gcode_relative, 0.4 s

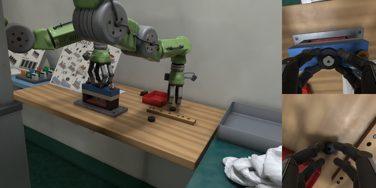R 587 -239 43, 0 0 -100, -87 -50 0, 17, tips 18 -17 147, 18 16 147, -18 17 147, -18 -17 147. L 397 41 119, 0 0 -100, 13 99 0, 30, tips 19 23 147, 18 -23 147, -18 -23 147, -18 21 146. Base. Camera -312 -575 388, 82 47 -32, 51 -86 7

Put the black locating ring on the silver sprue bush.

T1 G91 G1 X0.0 Y0.2 Z-21.9 A0.0 B0.0 C0.0 S17.4
T2 G91 G1 X0.2 Y0.0 Z0.5 A0.0 B0.0 C0.0 S36.4
T2 M100 (thumb) 0.1 7.1 0.9
T2 M100 (index) 0.0 -7.8 0.9
T2 M100 (middle) 0.0 -7.8 0.9
T2 M100 (ring) 0.0 8.3 1.1
